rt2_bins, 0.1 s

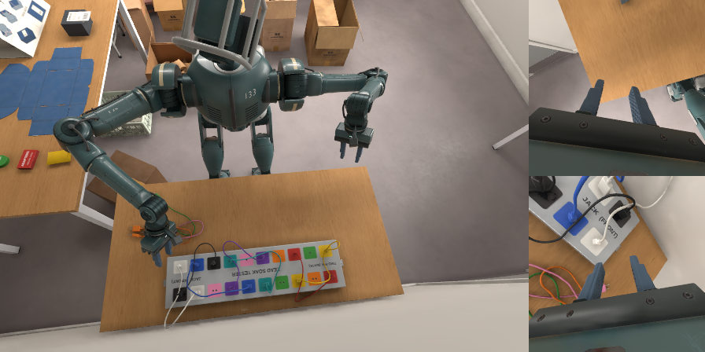R 579 -267 138, 54 -10 -84, 73 -44 52, 42. L 315 397 256, 34 12 -93, -52 -80 -30, 42. Base. Camera 711 19 1045, -40 8 -91, 10 99 4

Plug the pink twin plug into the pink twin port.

0 124 124 127 120 133 139 158 128 128 128 128 128 128 159 128 128 128
